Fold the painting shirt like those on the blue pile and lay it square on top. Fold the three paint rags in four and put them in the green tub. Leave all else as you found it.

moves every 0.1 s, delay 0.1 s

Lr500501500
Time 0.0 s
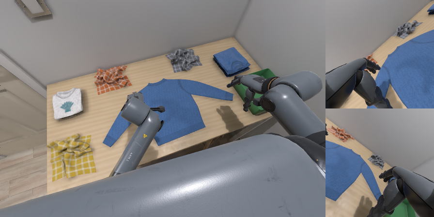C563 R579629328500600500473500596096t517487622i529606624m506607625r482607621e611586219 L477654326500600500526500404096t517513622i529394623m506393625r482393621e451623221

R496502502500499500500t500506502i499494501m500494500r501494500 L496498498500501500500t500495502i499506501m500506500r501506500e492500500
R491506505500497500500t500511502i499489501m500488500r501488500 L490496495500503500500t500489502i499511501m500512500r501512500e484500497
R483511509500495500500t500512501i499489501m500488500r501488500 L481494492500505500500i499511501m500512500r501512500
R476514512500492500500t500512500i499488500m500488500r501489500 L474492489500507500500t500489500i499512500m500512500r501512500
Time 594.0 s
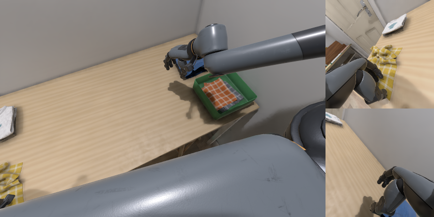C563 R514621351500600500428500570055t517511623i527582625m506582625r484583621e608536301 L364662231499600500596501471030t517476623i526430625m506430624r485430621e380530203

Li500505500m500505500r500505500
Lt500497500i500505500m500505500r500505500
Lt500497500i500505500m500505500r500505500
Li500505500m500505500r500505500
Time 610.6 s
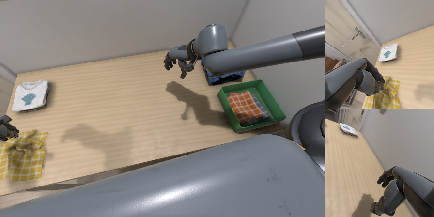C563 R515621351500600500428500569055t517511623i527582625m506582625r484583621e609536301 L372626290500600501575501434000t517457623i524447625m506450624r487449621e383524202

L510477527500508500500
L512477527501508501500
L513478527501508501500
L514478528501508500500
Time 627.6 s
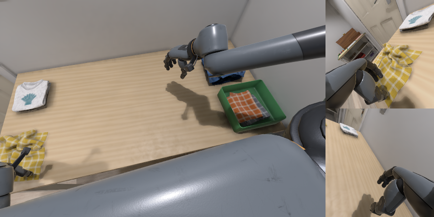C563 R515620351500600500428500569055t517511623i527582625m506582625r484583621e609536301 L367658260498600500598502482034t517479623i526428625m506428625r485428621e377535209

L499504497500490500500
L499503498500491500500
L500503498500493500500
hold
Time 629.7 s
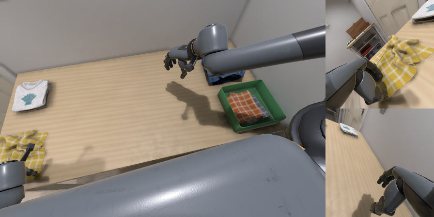C563 R515621351500600500428500569055t517511623i527582625m506582625r484583621e609536301 L367664259498600500600502501034t517478623i526428625m506428625r485428621e376542213

hold
L500501500t499500501
L500502500
hold
L500503499
Lt500501500
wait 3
L499503499499500500500t500502500
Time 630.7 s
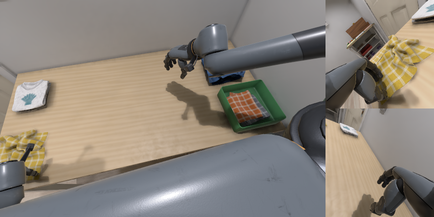C563 R515621351500600500428500569055t517511623i527582625m506582625r484583621e608536301 L367664259499600500600501501033t517478624i526428625m506428625r485428621e375542213

hold
hold
L500503499500500500500
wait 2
Lt500496500i500505500m500505500r500505500
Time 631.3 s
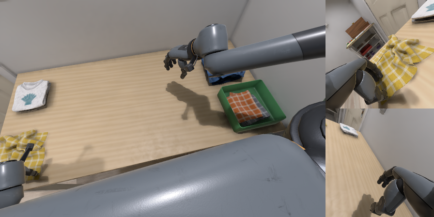C563 R515621351500600500428500569055t517511623i527582625m506582625r484583621e608536301 L367664259499600500600501501034t517479623i526428625m506428624r485428621e375542213

Lt500495500
Lm500505500r500505500
Lt500495500i500505500m500505500r500505500
Lt500495500i500505500m500505500r500505500
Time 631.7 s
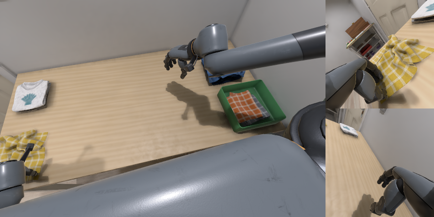C563 R514621351500600500428500569055t517511623i527582625m506582625r484583621e608536301 L367664259499600500600501501026t516476624i525433625m506434624r486434621e375542213

Li500505500m500505500r500505500
Lt500495500i500505500m500505500r500505500
Lt501494500i500505500m500505500r500505500
Lt501494500i499505500m500505500r500506500
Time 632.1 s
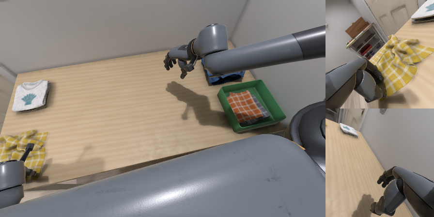C563 R514621351500600500428500569055t517511623i527582625m506582625r484583621e608536301 L367664259500600500600500501018t516473624i525438625m506439625r486439621e375542213

Lt501493500i499506500m500505500r501506500
Lt500493500i499506500m500505500r501506500
Lt500497500i499506500m500505500r501506500
L499503499t500499499i499506499m500506499r501506500
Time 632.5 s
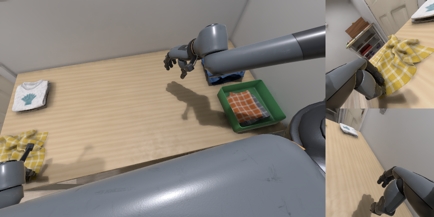C563 R514621351500600500428500569055t517511623i527582625m506582625r484583621e608536301 L367664259500600500600500501007t516468624i524445625m506445625r487446621e375542213

Li499506499m500506500r500505500
Li500505499m500505500
Lt501491498i500502499m500500499
Lt502480495i499507497m500502498
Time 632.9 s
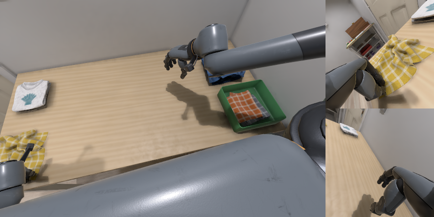C563 R515621351500600500428500569055t517511623i527582625m506582625r484583621e608536301 L367664259499600500600501501000t516468623i524452624m506451625r487452621e375542213

Lt503472490i499512494m500504496
L499503499t504473489i499513494m500507496
hold
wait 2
L499503499t504476489
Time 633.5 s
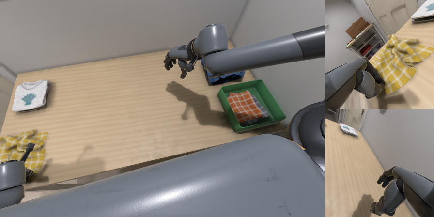C563 R514621351500600500428500569055t517511623i527582625m506582625r484583621e608536301 L367664259499600500600501501000t516461623i523453623m506448624r487452621e375542213

Li499512494
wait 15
L499499500
L498498500
L498495500m500509496
L498492500
L498490501
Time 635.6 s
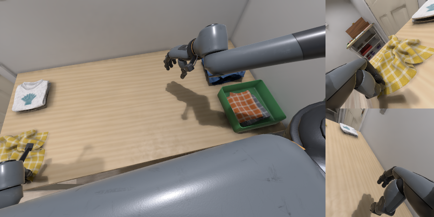C563 R515620351500600500428500569055t517511623i527582625m506582625r484583621e609536301 L367663259499600500600501501000t516461622i523453623m506448625r487452621e376540212

L498490501
L498490501
L498490501
L498489501
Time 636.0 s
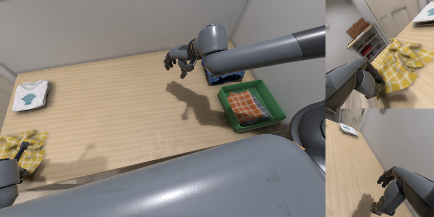C563 R515620351500600500428500569055t517511623i527582625m506582625r484583621e609536301 L366659259499600500600501501000t516461622i523453623m506448625r487452621e377538211

L499490500
L498492500
L499494500
L499496500
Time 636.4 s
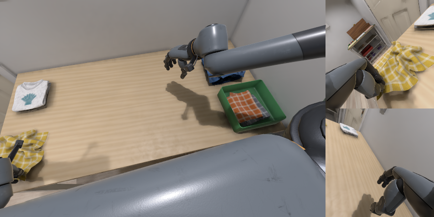C563 R515620351500600500428500569055t517511623i527582625m506582625r484583621e609536301 L365655259499600500600501501000t516461622i523453623m506448625r487452621e378534209

hold
hold
hold
hold
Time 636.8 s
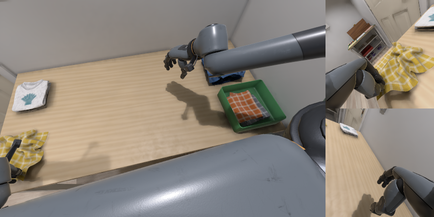C563 R515620351500600500428500569055t517511623i527582625m506582625r484583621e609536301 L365654259499600500600501501000t516461622i523453623m506448625r487452621e378533209

hold
hold
hold
hold
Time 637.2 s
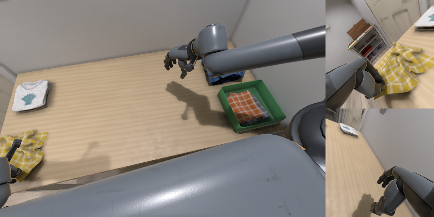C563 R515621351500600500428500569055t517511623i527582625m506582625r484583621e609536301 L365654259499600500600501501000t516461622i523453623m506448625r487452621e378533209

hold
hold
hold
hold
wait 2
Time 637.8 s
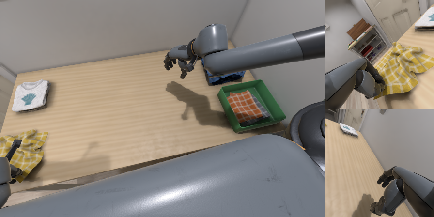C563 R515621351500600500428500569055t517511623i527582625m506582625r484583621e609536301 L365654259499600500600501501000t516461622i523453623m506448625r487452621e378533209

hold
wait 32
L500497502500501500500
L500494505500502500500
L499490507500503500500
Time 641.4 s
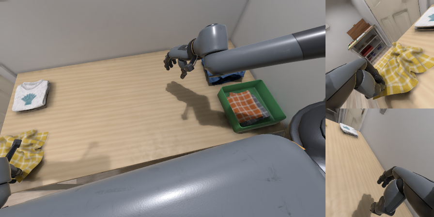C563 R515621351500600500428500569055t517511623i527582625m506582625r484583621e609536301 L365654260499600500600501500000t516461622i523453623m506448625r487452621e378533209

L499487508500504500500
L499484510500504499500
L500483512500505499500
L499481514500506500500
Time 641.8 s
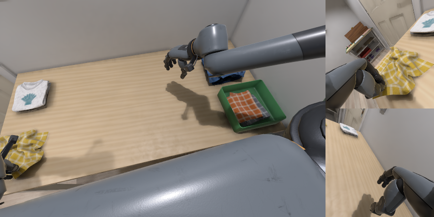C563 R515621351500600500428500569055t517511623i527582625m506582625r484583621e609536301 L364647264500600500600500494000t516461622i523453623m506448625r487452621e380529206

L499480516500506500500
L500479519500507500500
L501478521501508500500
L503477522500509499500
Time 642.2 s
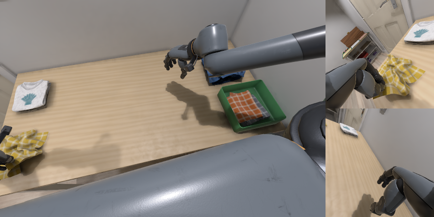C563 R515621351500600500428500569055t517511623i527582625m506582625r484583621e609536301 L364640270500600500599500486000t516461622i523453623m506448625r487452621e381526205

L504477524500509500500
L506478525500509500500
L508478526500509500500
L508478526500509500500
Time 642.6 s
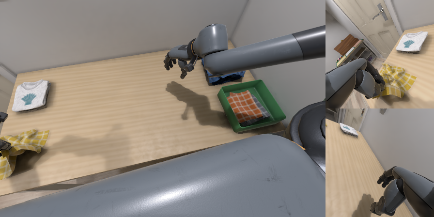C563 R515621351500600500428500569055t517511623i527582625m506582625r484583621e609536301 L366629282500600500596500471000t516461622i523453623m506448625r487452621e382524204

L508478526500509500500
L509479526501509500500
L510479525501509500500
L511479525501510500500
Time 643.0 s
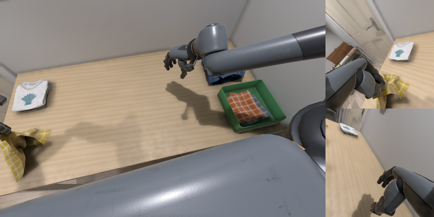C563 R515621351500600500428500569055t517511623i527582625m506582625r484583621e609536301 L369621291500600500592500460000t516461622i523453623m506448625r487452621e382524205

L512479525500510501500
L513480526500510501500
L513480526501510500500
L514480525501510500500
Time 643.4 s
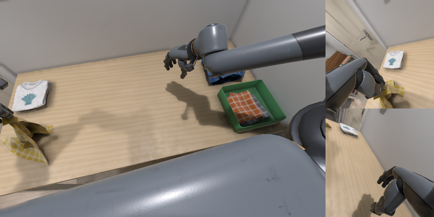C563 R515620351500600500428500569055t517511623i527582625m506582625r484583621e609536301 L375612302499600500585501447000t516461622i523453623m506448625r487452621e381525207

L515480524501510501500
L516480524501510501500
L516480524501510501500
L517481523500509500500
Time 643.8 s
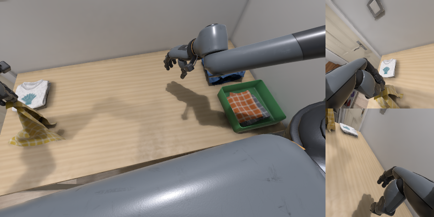C563 R515620351500600500428500569055t517511623i527582625m506582625r484583621e609536301 L382602314498600502574503433000t516461622i523453623m506448625r487452621e379527213

L518481523500509500500t504476490
L518481522501510501500
L518481520502510501500
L519480521502511501500i499513494
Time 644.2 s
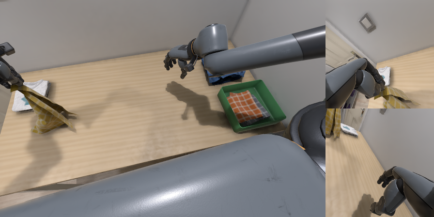C563 R515621351500600500428500569055t517511623i527582625m506582625r484583621e609536301 L388595323498600502566503425000t516461622i523453624m506448625r487452621e377529217

L520480521502511501500t504476489m500510495
L521479522502511501500i499514494e499500517
L521480522502510500500
L522480521502510500500
